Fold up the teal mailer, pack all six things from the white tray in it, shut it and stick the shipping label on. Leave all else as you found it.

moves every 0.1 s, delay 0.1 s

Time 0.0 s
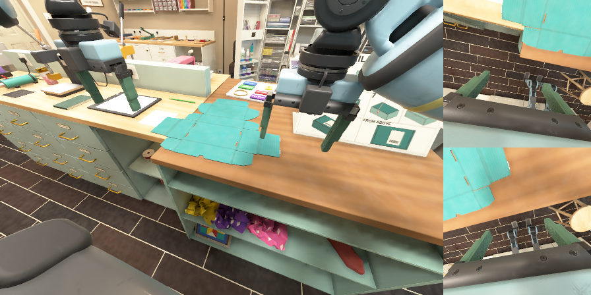C541 R535548310500600500593500464110e587526265 L433541337500600500593500464110e379496283 E520542

hold
B501502500
B505506502
B510513503
B514519505
B518525506
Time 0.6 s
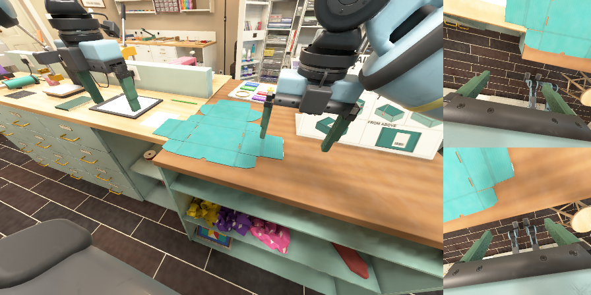C541 R534548310500600500593500464110e588526264 L433540337500600501593500464110e379496282 E520542

B522529508
B524532508
B525534508
B526536509
B526536509
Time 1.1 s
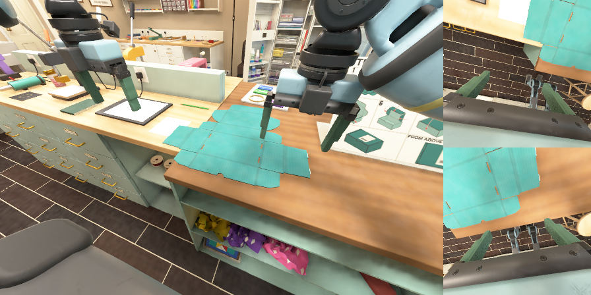C541 R534548310500600500593500464110e589526263 L433541337500600500593500464110e380496281 E520542

B525533509
B523530508
B519526507
B516522505
B512516504
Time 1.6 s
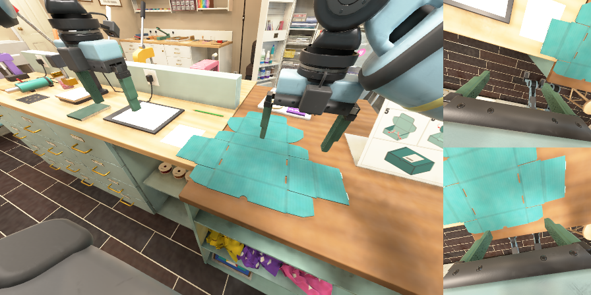C541 R535548310500600500593500464110e588526263 L433541337500600500593500464110e380496281 E520542

B507510502
hold
hold
hold
hold
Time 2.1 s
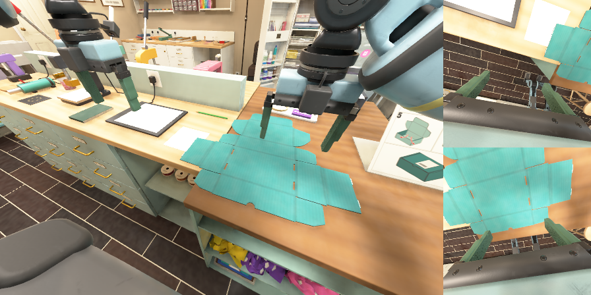C541 R535548310500600500593500464110e587526265 L433540337500600500593500464110e379496283 E520542

hold
hold
hold
hold
E490500
E466501
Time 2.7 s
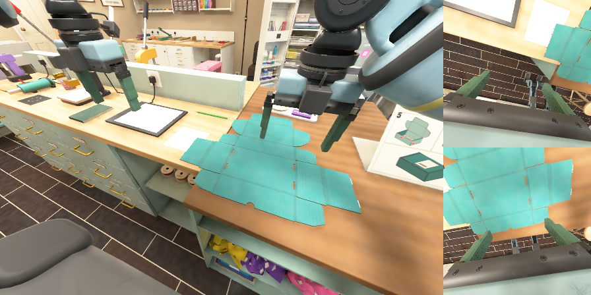C541 R534548310500600500593500464110e587526265 L433541337500600500593500464110e379496283 E520542

E439501
E424501
E431501
E455501
hold
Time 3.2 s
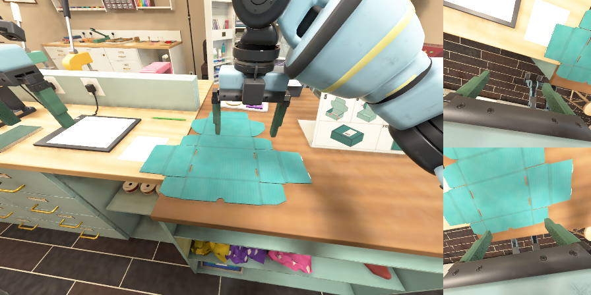C541 R508548318500600500600500494110e572526291 L404540312500600500600500494110e368496244 E503542

hold
hold
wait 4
L499500500
L497499499500499500500
L495498497501498500500
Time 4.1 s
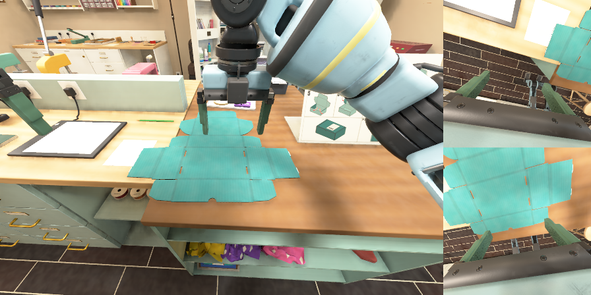C541 R504548318500600500600500499110e569526295 L400540308500600500600500499110e368496238 E500542

L493498496501497501500
L491498495501496501500e498499492
L488496494501496501500e498499490
L486496493501495501500e496501489
L485496492501494501500e495503488
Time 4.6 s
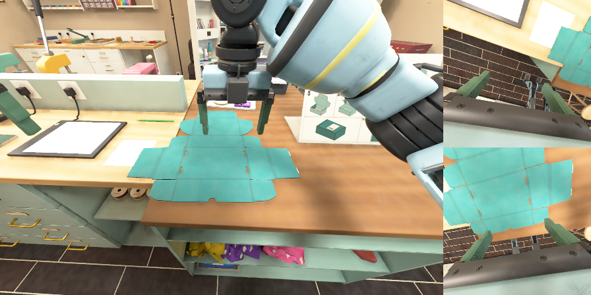C541 R504548318500600500600500499110e569526294 L395539306499600502600501505110e366496234 E500542

L484496490501493501500e494503486
L482497489502493501500e494504484
L481497488502493501500e493506483
L480498487501492500500e493507483
L480498486501491500500e493508483
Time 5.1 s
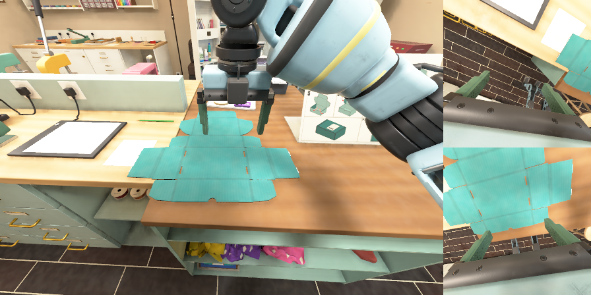C541 R504548318500600500600500499110e569526295 L386537300497600505598502517110e363499227 E500542

L480499486502491500500e493510482
L481501485502491500500e492512482
L482502484501491499500e492513483
L483503485501491499500e492515484
L484505486501491499500e493516485
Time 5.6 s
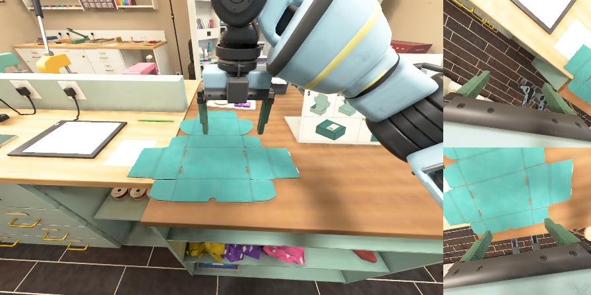C541 R504548318500600500600500499110e569526295 L376537293497600507594500533110e358505217 E500542

L485507487501492498500e493517487
L487508488501492498500e493519489
L490510490501493498500e493520491
L493513493501494497500e493522494
L496515496500495495500e493524498
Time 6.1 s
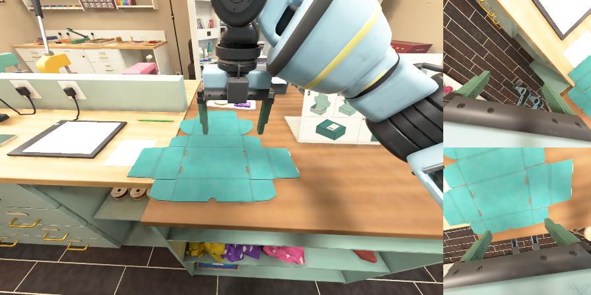C541 R504548318500600500600500499110e569526295 L369541286500600510588496547110e354515211 E500542

L500518500500497494500e493526503
L504521505500498494500e494527508
L510523510500500493500e494530513
L516524515499503492500e495530519
L521522520499505491500e497526524
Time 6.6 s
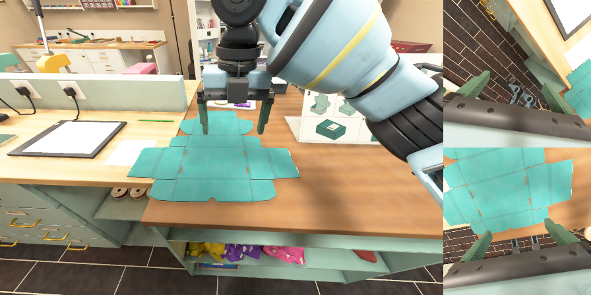C541 R504548318500600500600500499110e569526295 L370551287510599510585486552110e351530213 E500542

L527522522499507492500e500525527
L532519524500508493500
L536517524499509494500
L537513524499510495500e506515536
L539510524499510497500e506494530
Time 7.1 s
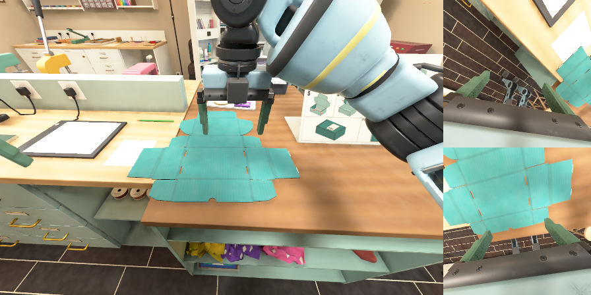C541 R504548318500600500600500499110e569526295 L385562299525597506588475541110e351544230 E500542

L541506522500510499500e508489531
L543504521500511500500e511494535
L539502518500511502500e513494535
L534501515500509503500e512490529
L532499513500508504500e512487526
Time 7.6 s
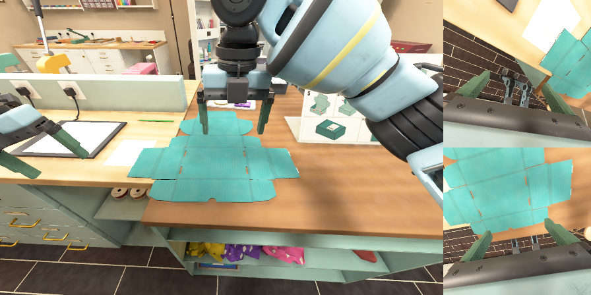C541 R504548318500600500600500499110e569526294 L406565310526596500594474523110e357542247 E500542

L529497511500508505500e514485526
L527497509501508505500e513485522
L523498508501507506500e513485520
L520497506501506506500
L518496505501505506500e513484514
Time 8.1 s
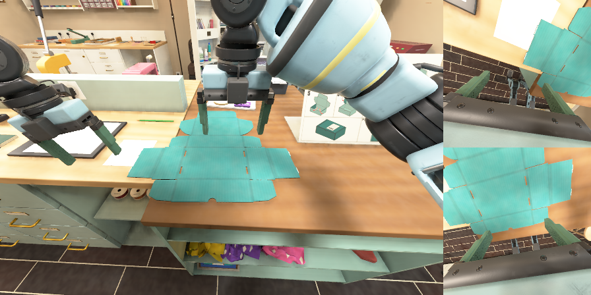C541 R504548318500600500600500499110e569526295 L422565315517599497598484509110e364534261 E500542

L515497505501504506500e511482511
L512496504502503506500e511483510
L510497503501503505500e509485507
L508497503501503504500e508487506
L506498502501502504500e507490505
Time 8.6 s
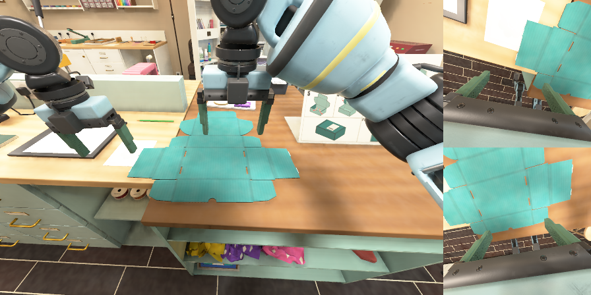C541 R504548318500600500600500499110e569526295 L429563317506600499600494501110e371526267 E500542

L505498502501501503500e506491504
L503499501501501502500e505493503
L502499501
L501499500500500501500
hold
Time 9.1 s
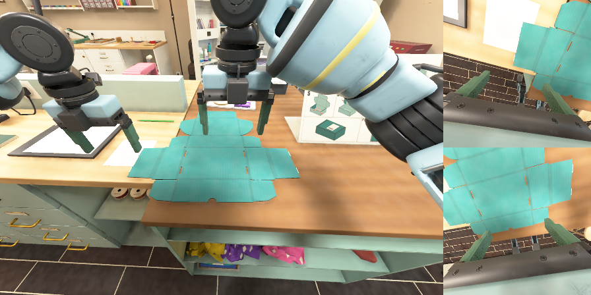C541 R504548318500600500600500499110e569526295 L432562318501600500600499498110e373522269 E500542

hold
R500501501500499500460 L499500500500500500460
R500504505501492501500e506495498 L499500500500500500460
R499509511502483502500e508490497 L500500500500500500460
R499514517504474504500e512489496 L501500500500500500460
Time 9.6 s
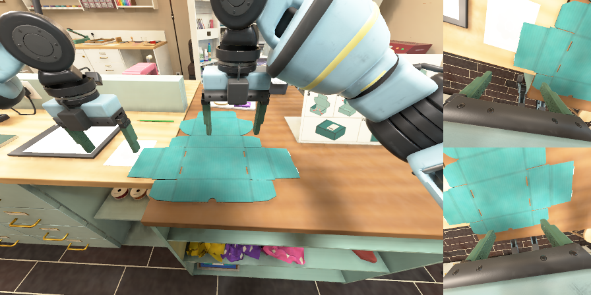C541 R504549319500600500600500504087e570525294 L432562318500600500600500499095e374522269 E500542

R499518521505467505500e513496497 L500500500500500500460
R499520523505462505500e510509500 L500500500500500500460
R498521524505461505500e504516503 L501501502500500500460
R498522524505461505500e504518503 L503505512500501500463
R499521524506460505500 L507510524
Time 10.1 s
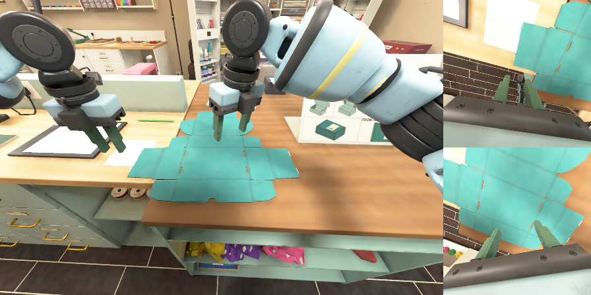C541 R503558330489599505579506561070e574526294 L432562319500600500600500499023e374522269 E500542

R499521524506460505500 L511515537500502500500
R498522523506461505500 L514518546500503500500e529503527
R498530521505464505500 L516521552500504500500e535505529
R499537517504469504500 L516522554501504500500e540509530
R500539510503480503500 L515527551501503500500e541514528
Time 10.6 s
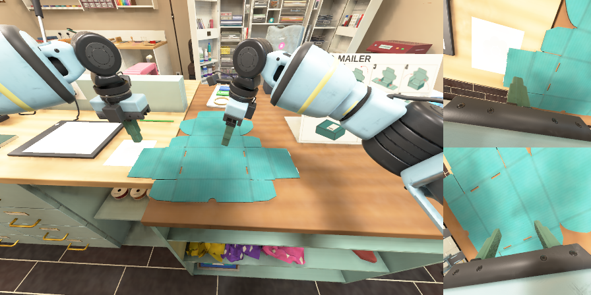C541 R503571342477597502520502598070e574537295 L438570339500600499600500494000e387524281 E500542

R499533504e501523500 L513530544501502500500e539514523
R500522501501498500500 L509531529501502500500
R500515500 L504530514
R499511500 L500522505
R499512499 L500513502
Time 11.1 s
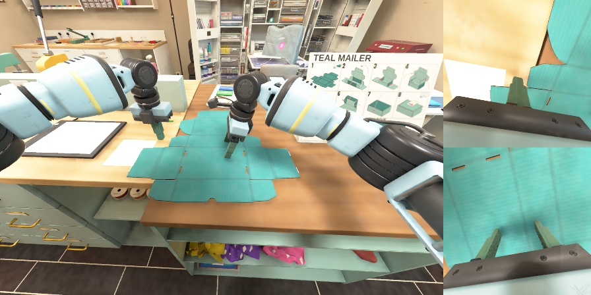C541 R503586345474597500501500600070e574546295 L444585357500600499599500490000e403531291 E500542

R500511499 L500508500
L500508500
L500506501
hold
hold
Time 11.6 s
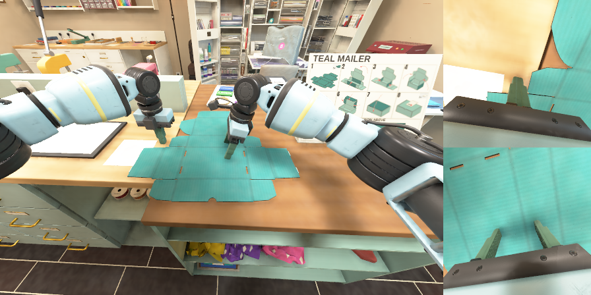C541 R503587346474597500501500600070e574547296 L444589358500600500599500490000e403534292 E500542

L506502502
L512500503
L515500503
L510500501
L505500501
L505500501502500499500
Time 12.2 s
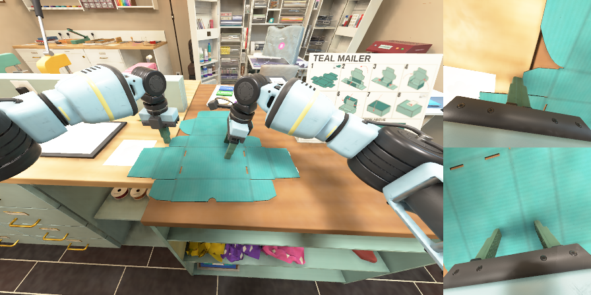C541 R502587346474597500501500600070e574547295 L448589358499600500600501490000e406534293 E500542

L504499501510500499500
L503498501518500499500e470494487
R499511499500500500500 L503498501522497497500
L504498500520495493500
L505497500513493485500
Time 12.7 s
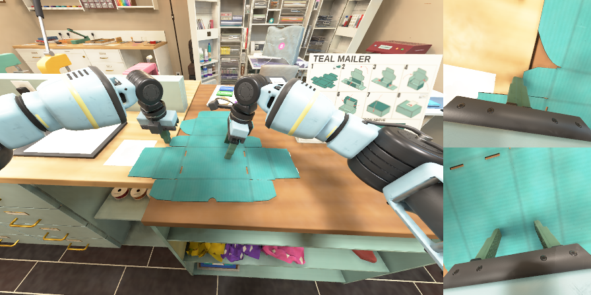C541 R503587346474597500501500600070e574547295 L449588358500597522600501493000e396533289 E500542

L507495500505494478500
L508492500501498477500e479511487
L510490500500501480500e485508490
L512488500498502486500e495503496
L515487500495503491500
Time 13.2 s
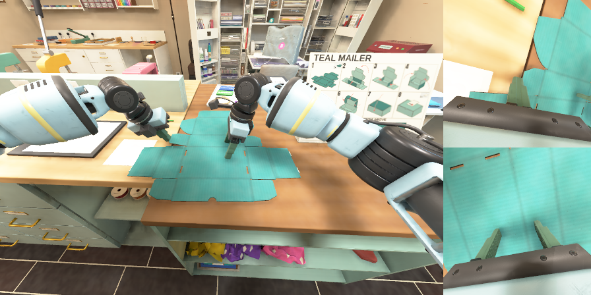C541 R503586345474597500501500600070e574546295 L450584358528590534595470500000e384537281 E500542

L518487499492504495500
L519491499491504498500
L517490501490504501500
L518491501490504503500
L524494501494503503500
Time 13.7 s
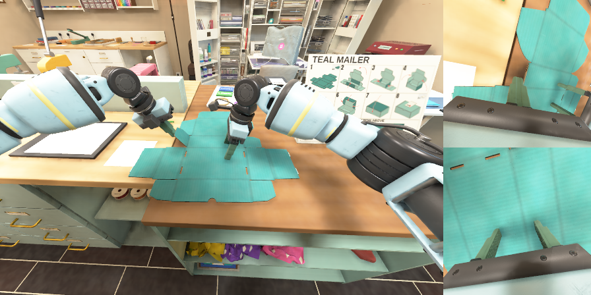C541 R503588346474597500501500600070e574547296 L457579358536591519593463499000e391536286 E500542

L529498501
L532505501
L531511501e518502508
L527516501e516503507
L521518501e513506506
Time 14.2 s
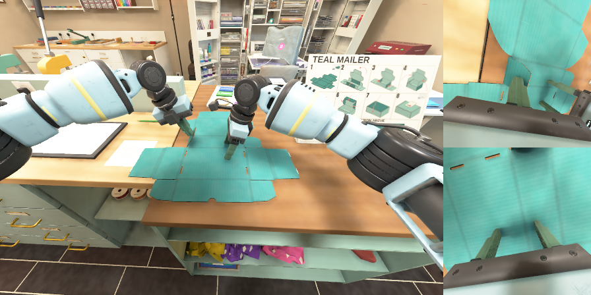C541 R503587346474597500501500600070e574547295 L472579358534593514594466498000e403535292 E500542

L513516501e510506505
L506513501
L502507501
hold
hold
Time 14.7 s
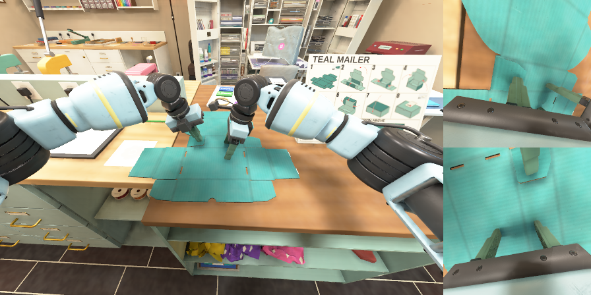C541 R503588346474596500501500600070e574547296 L479586358534593514594466498000e407537294 E500542

hold
L499488500497501500536
L497472498494502500500
L496456493492503500500
L493451486492503501500
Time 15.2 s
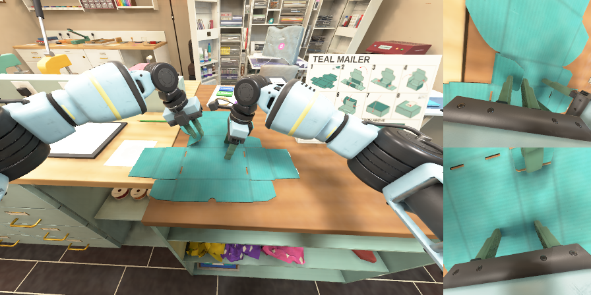C541 R503588346474597500501500600070e574547295 L478578357534594508594466499026e408535294 E500542

Re501505500 L485463469494502504500e484476491
L477482453496501507500e466481484
L475497443498500509500
L479505441499500509500
L494512441499499510500
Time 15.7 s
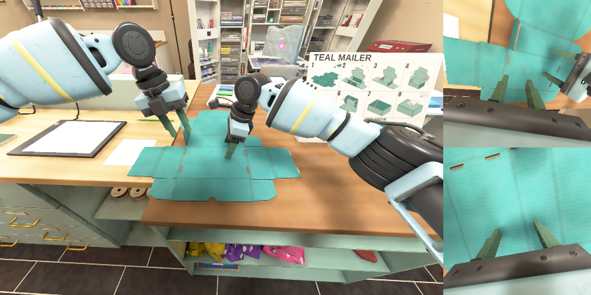C541 R503586345474597500501500600070e574546295 L469564334524597501597476499036e397524288 E500542

L508517442498498510500e492494494
L519520444499498510500e505491501
L523521445499497509500e514492506
L523525448499497509500e522494510
L520528454499498508500
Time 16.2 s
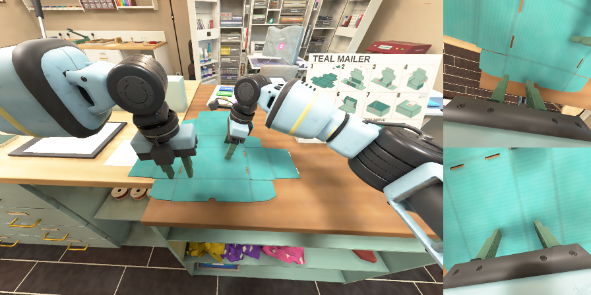C541 R503587346474596500501500600070e574546295 L475574304507600501600493503036e394521285 E500542

L514531470499499505500
L506532486499499502500
L502524496
L501514500
L500508501
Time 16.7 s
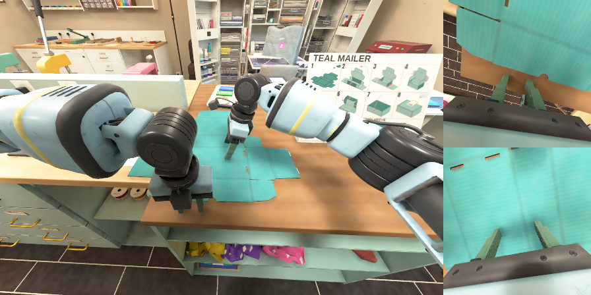C541 R503587345474597500501500600070e574546295 L479588292500600500600499505036e402524290 E500542

L499506501
L499505501
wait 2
L502502504500501500500
L504500507
L504500509500501500500
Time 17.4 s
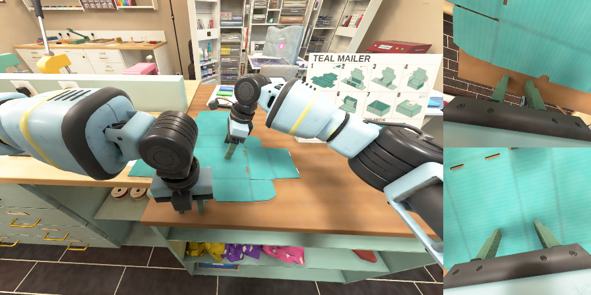C541 R503587346474597500501500600070e574546296 L480588292500600500600500504036e402525290 E500542

L502500507
L500499505
hold
L500499504500500496500
L500498504500500492500
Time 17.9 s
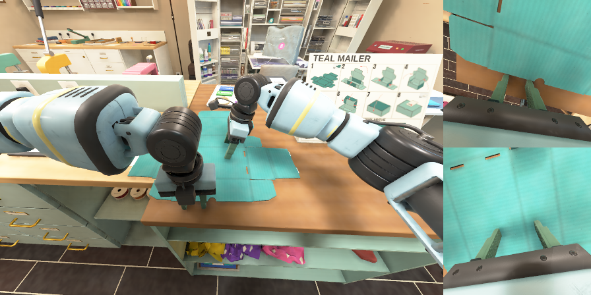C541 R503587346474597500501500600070e574546296 L481588295500600500600500503036e403525291 E500542

L500497504501500489500
L499497504501501488500e478506490
L499497505502505490500e481504491
L499497505505508493500
L500497506516503497500
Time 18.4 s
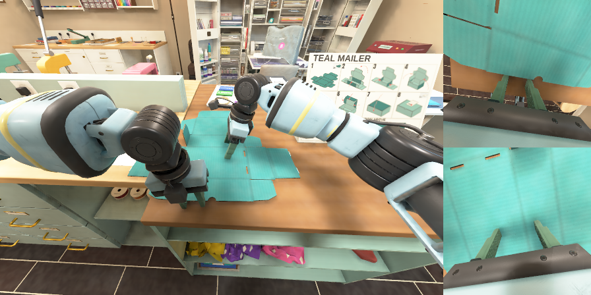C541 R503587346474597500501500600070e574546296 L481587295517599499599483499036e394529287 E500542

L501495508527496500500
R499511499 L502490511529494500500
L501487511524496500500
L500486511516497500500
L500486513509498500500
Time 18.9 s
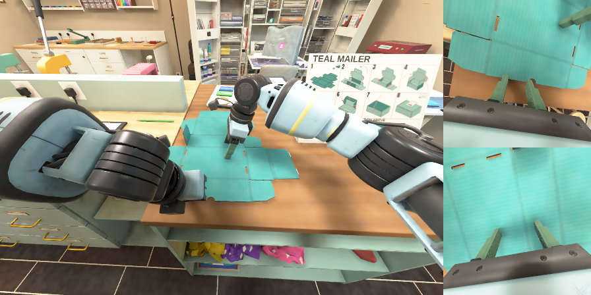C541 R503587346474596500502500600069e574547295 L481583298519591537598482494036e394524286 E500542

L500486517504497500500e500490498
L499486520501497500500e502489497
L499489522
L500492523499499500500
L500497524
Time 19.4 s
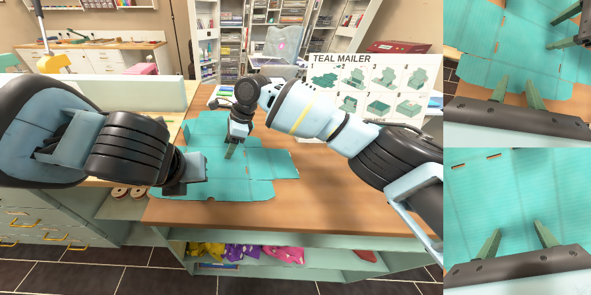C541 R503587346474596500502500600069e574546295 L481576307517588545598482497036e394520285 E500542

L500500524
L500505523
L500508521
L500510518501500500500
L500511515502500500500
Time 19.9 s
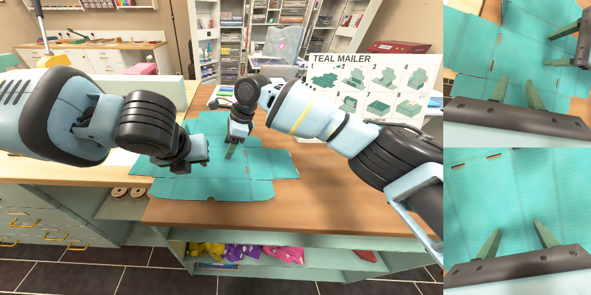C541 R503587346474596500502500600069e574546295 L481576319517588545598483498036e395522286 E500542

L500509510502500500500
L500507507e501502501
Le501498500
L500502502
hold
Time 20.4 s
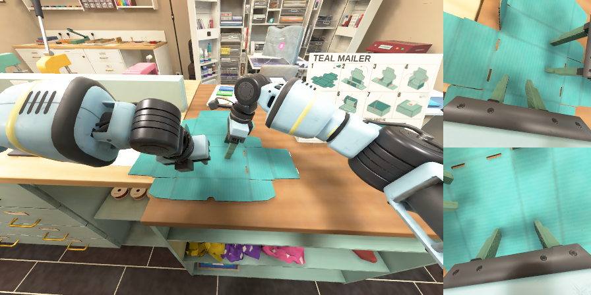C541 R503587346474596500502500600069e574546295 L481580324516587547598483497036e396524287 E500542

hold
hold
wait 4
L500490495497500501500
L500481486493500502500
L500485466485499505500
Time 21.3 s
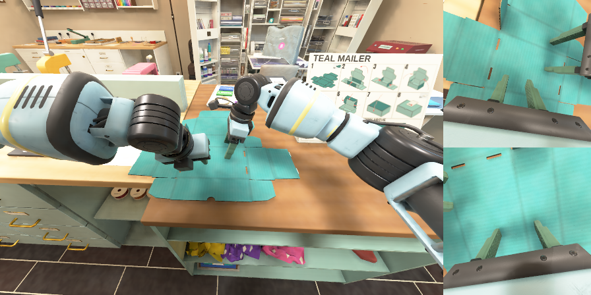C541 R503587346474596500502500600069e574546295 L481577322516588544599483498036e396523287 E500542

L500499446476499507500e511488502
L500510438472499509500
L499517441474499509500
L499525459482500506500
L500529480490500503500
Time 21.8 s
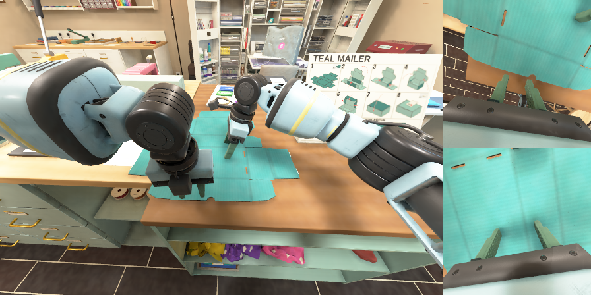C541 R503587346474596500502500600069e574546295 L481580295502600506600498504036e402520289 E500542

L500524493
L500514499
L499509501
L500507501
hold
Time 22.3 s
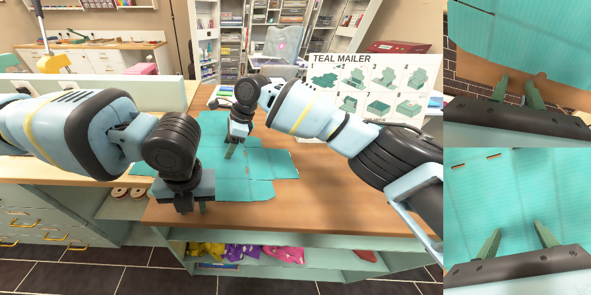C541 R503587346474596501502500600069e574546296 L481589292500600501600500504036e403526291 E500542

hold
L498502507499501500500e500497499
L497500512e500498499
L498500513500501500500
L499500509
L500500505
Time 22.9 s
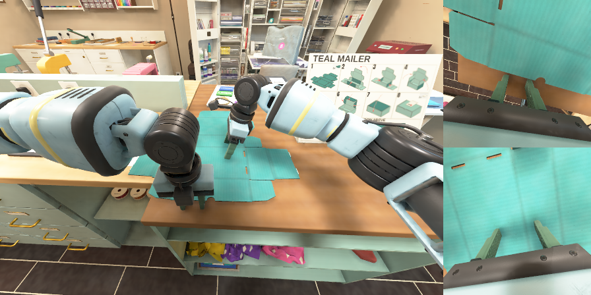C541 R503587346474596500502500600069e574546295 L480589295500600500600500502036e403526290 E500542

hold
L500499504501499496500
L500498505501499492500
L500497505501500489500
L500497505501502489500
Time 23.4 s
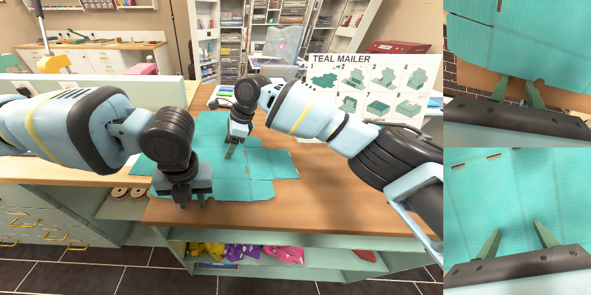C541 R503587346474596501502500600069e574547296 L480588296506600499600494502036e400527290 E500542

L499497506502506490500
L499497506505508492500
L500496507516502497500
L501494508527495500500
L502490510529494500500
